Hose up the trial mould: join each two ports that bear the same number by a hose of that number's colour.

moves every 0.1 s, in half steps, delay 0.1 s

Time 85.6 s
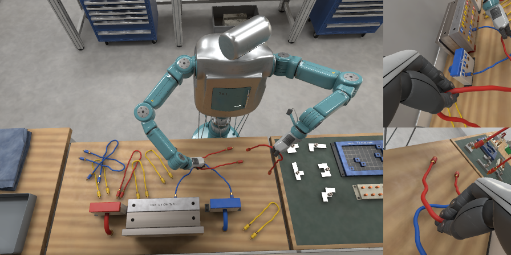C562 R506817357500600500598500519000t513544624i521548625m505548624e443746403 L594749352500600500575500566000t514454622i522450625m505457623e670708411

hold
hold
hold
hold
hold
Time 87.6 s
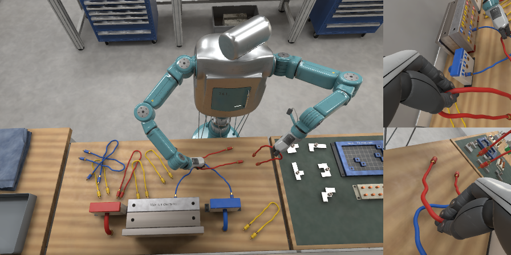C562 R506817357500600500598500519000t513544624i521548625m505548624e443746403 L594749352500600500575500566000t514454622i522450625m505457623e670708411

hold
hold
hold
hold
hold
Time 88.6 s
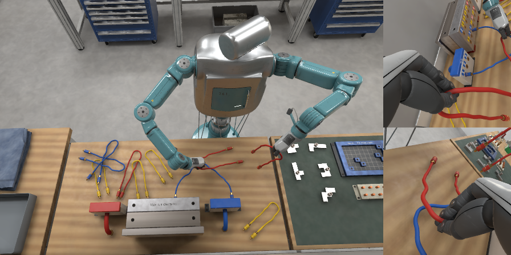C562 R506817357500600500598500519000t513544624i521548625m505548624e443746403 L594749352500600500575500566000t514454622i522450625m505457623e670708411

hold
hold
hold
hold
hold
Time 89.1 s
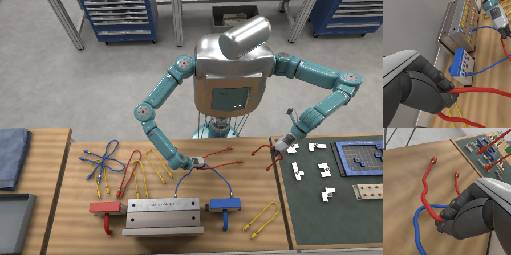C562 R506817357500600500598500519000t513544624i521548625m505548624e443746403 L594749352500600500575500566000t514454622i522450625m505457623e670708411

hold
hold
hold
hold
hold
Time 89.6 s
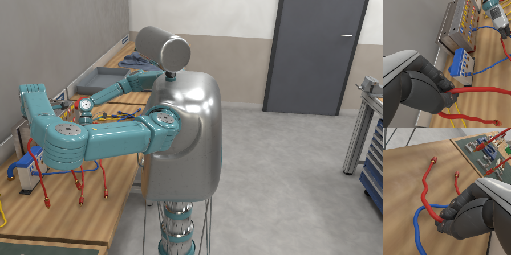C527 R388706582500600500513500401000t513544624i521548625m505548624e437636642 L377639494500600500561500420000t514454622i522450625m505457623e431598415

hold
L500500500
hold
hold
hold
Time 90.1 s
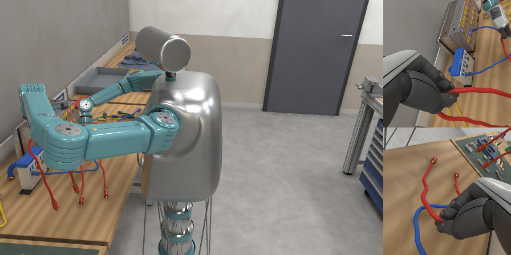C527 R388706582500600500513500401000t513544624i521548625m505548624e437636642 L377639494500600500561500420000t514454622i522450625m505457623e431598415

hold
hold
hold
hold
hold
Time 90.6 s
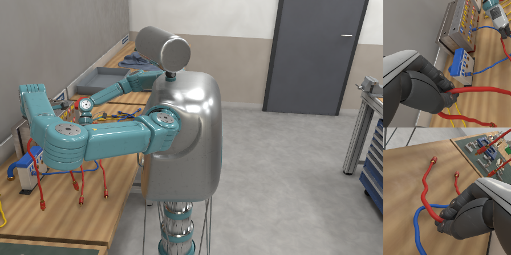C527 R388706582500600500513500401000t513544624i521548625m505548624e437636642 L377639494500600500561500420000t514454622i522450625m505457623e431598415

hold
hold
hold
hold
hold
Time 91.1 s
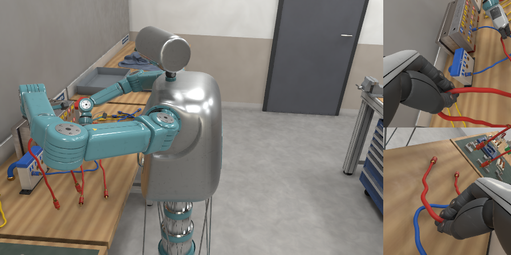C527 R388706582500600500513500401000t513544624i521548625m505548624e437636642 L377639494500600500561500420000t514454622i522450625m505457623e431598415

hold
hold
hold
hold
hold
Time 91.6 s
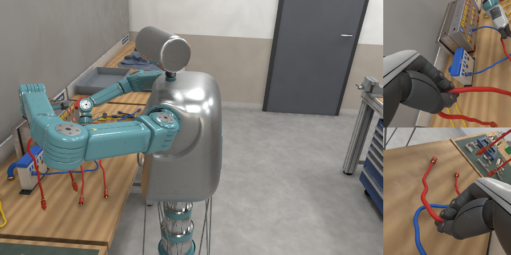C527 R388706582500600500513500401000t513544624i521548625m505548624e437636642 L377639494500600500561500420000t514454622i522450625m505457623e431598415

hold
hold
hold
hold
hold
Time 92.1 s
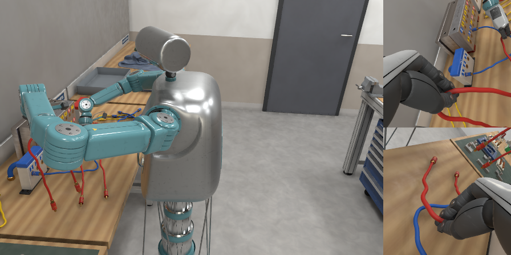C527 R388706582500600500513500401000t513544624i521548625m505548624e437636642 L377639494500600500561500420000t514454622i522450625m505457623e431598415

hold
hold
hold
hold
R518504521500506500500e519492519 L478506515500492500500
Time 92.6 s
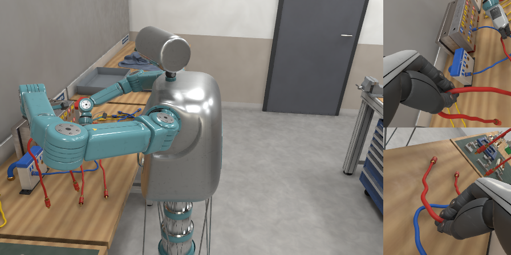C527 R388706582500600500513500401000t513544624i521548625m505548624e437636642 L377639494500600500561500420000t514454622i522450625m505457623e431598415

R535510544500512500500e541488540 L454512528500484500500
R544516560500514500500 L442514539498478499500
R548518564500516500500 L439516540500476500500
R550516562500516500500 L435516539500476500500
R551516560498516499500 L436516537500478500500
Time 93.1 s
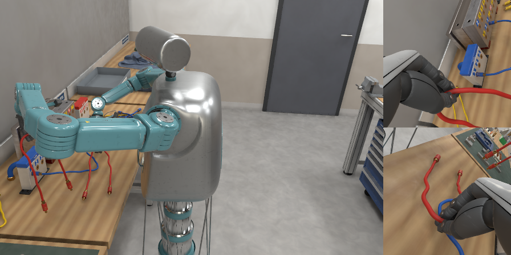C527 R399710596500600500500500400000t513544624i521548625m505548624e451633654 L362643503501600500574500433000t514454622i522450625m505457623e421597427

R544522556498514499500 L440518538499478502500
R538528549501512498500 L445522536499478502500
R531534539501510498500 L462530525502480501500e480502538
R525538532500508500500 L480538510502482501500
R517542523500506500500 L499538497499486502500
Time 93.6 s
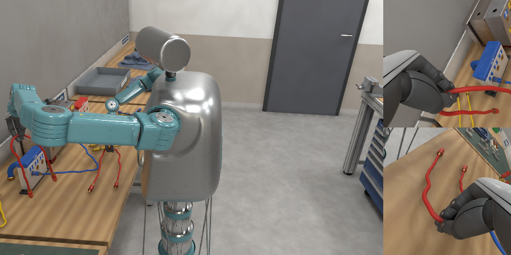C527 R408718608500600500489500401000t513544624i521548625m505548624e463633659 L350650511501600500585500448000t514454622i522450625m505457623e414597439

R513538517500506500500t507537478m500489493 L513538492499490502500
R507524511t505524488i498487493m500498497 L522536486500492500500
R503506503502500501500t503496499i500510501m499510500e496494499 L529534485
R499492497509500499500t502474501i501524501m499524502 L537530479500498500500
R499484496515500499500t502470501i501527501m499529502 L544530477500498500500
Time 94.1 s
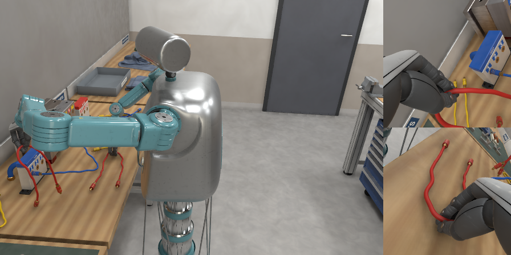C527 R410722611500600502486502401002t515540623i521556625m504557624e463633659 L356659507500600500588500453000t514454622i522450625m505457623e416600434

R499480496520500498500t500475501i500522500m500520501 L547528474
R499474497520500498500t500490500i499510500 L547524474
R501462498511500498500 L547524476
R500446500t500501500 L549524477
R501430503496500499500 L549524477
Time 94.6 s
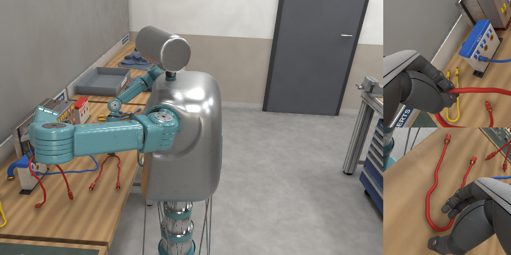C527 R410713610502599514486514402046t515516625i521577626m504577625e463629660 L369666501500600500589500454000t514454622i522450625m505457623e422603424

R499418502492500499500 L549524477e524508468
R499414502491500501500 L547526476e524506468
R499416502491500501500 L547526476
R502428501491500501500 L544524477
R500442500494500500500 L539518480
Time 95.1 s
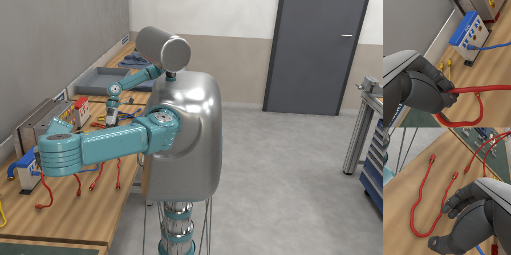C527 R410692611501600507486507401045t515517625i521577626m504577625e470622663 L381672494500600500589500454000t514454622i522450625m505457623e428606416

R500468500496498499500 L523512489
L508504496
hold
hold
L503498497500486500500
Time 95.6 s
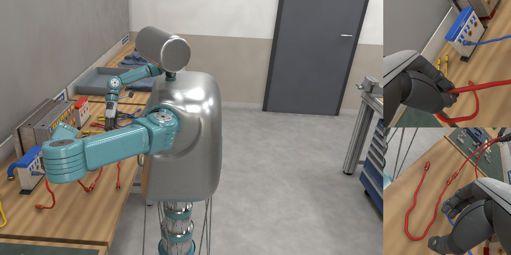C527 R410688611501600505487505401045t515517625i521577626m504577625e471621663 L384674493500600500589500454000t514454622i522450625m505457623e430607414

L508496494500472500500
L510496495500464500500
L511496493500460500500
L511494493500458500500e483496517
L513494494500458500500e481490519
